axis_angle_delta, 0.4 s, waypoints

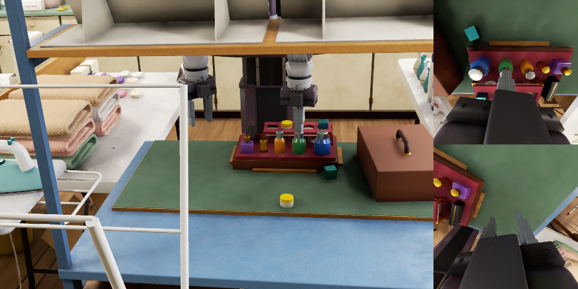R 466 -158 159, 0 0 -100, 63 -78 0, 45. L 448 122 128, 0 0 -100, -17 -99 0, 0. Base. Camera 1955 171 750, -90 -17 -40, -16 98 -6

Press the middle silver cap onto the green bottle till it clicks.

right position: 0.0 0.0 0.0; rotation: -0.58 0.81 -0.04 0.1
left position: 0.0 0.0 -1.1
base: 0.0 0.0 0.0
